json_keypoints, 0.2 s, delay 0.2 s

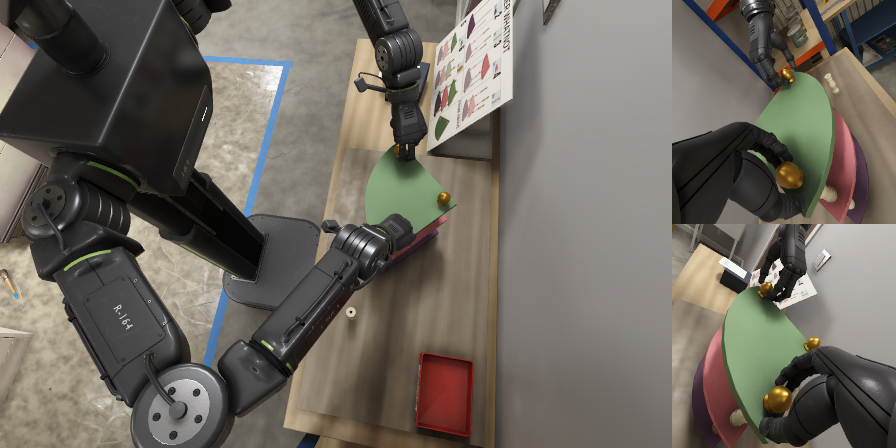R 505 -95 260, -1 -2 -100, 58 81 -2, 35, tips 14 15 105, 20 63 106, 6 60 105, -8 34 49, -18 34 44. L 504 122 261, -1 2 -100, -43 90 2, 34, tips 11 -16 105, 20 -63 106, 5 -63 105, -8 -34 49, -18 -34 44. Base. Camera 491 -308 941, -14 32 -94, 98 17 -8
{"right": {"points": [505.6, -92.2, 380.4, 488.9, -116.9, 261.0, 520.9, -72.6, 259.9], "thumb": [14.5, 14.5, 104.7], "index": [20.4, 63.0, 105.6], "middle": [5.8, 60.4, 104.9], "ring": [-8.2, 33.6, 49.1], "little": [-18.2, 34.4, 44.3]}, "left": {"points": [505.7, 119.4, 381.4, 492.8, 146.4, 262.1, 516.1, 97.6, 260.8], "thumb": [11.1, -16.3, 104.5], "index": [20.2, -62.8, 105.7], "middle": [4.6, -63.0, 105.3], "ring": [-7.6, -34.3, 49.0], "little": [-18.3, -34.0, 44.2]}, "base": [0.0, 0.0, 0.000]}

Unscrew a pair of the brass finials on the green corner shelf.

{"right": {"points": [505.7, -91.7, 382.9, 482.0, -92.5, 262.7, 531.1, -91.0, 263.0], "thumb": [12.2, 20.6, 104.7], "index": [20.4, 62.0, 105.6], "middle": [4.8, 59.5, 104.9], "ring": [-8.2, 33.6, 55.8], "little": [-18.1, 32.4, 50.4]}, "left": {"points": [505.5, 120.9, 383.9, 517.2, 142.6, 263.9, 494.4, 98.9, 263.9], "thumb": [12.7, -21.4, 104.5], "index": [20.2, -61.8, 105.7], "middle": [5.6, -62.0, 105.3], "ring": [-8.2, -34.2, 54.3], "little": [-17.2, -33.2, 50.6]}, "base": [-0.2, 0.0, 0.000]}
